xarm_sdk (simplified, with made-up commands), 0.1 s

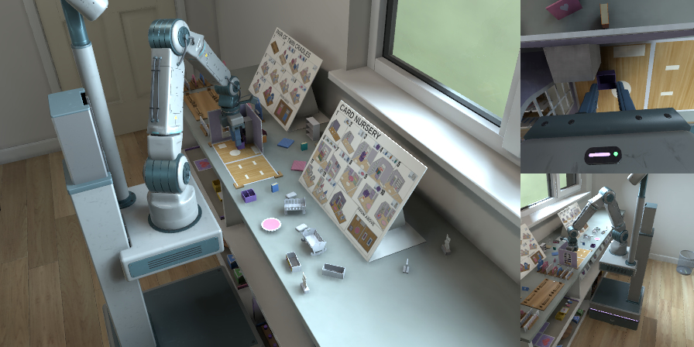R 372 293 756, 7 0 -100, 1 -100 0, 31. Base. Camera -110 -1229 1710, 29 77 -57, 92 -38 -5
arm.set_servo_cartesian([371.8, 293.3, 756.2, -179.8, -4.0, 0.3])
arm.set_gripper_position(237)
base.move(0.0, 0.0, 0.0)

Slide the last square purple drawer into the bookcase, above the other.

arm.set_servo_cartesian([371.6, 293.3, 760.3, -179.9, -2.9, 1.9])
arm.set_gripper_position(206)
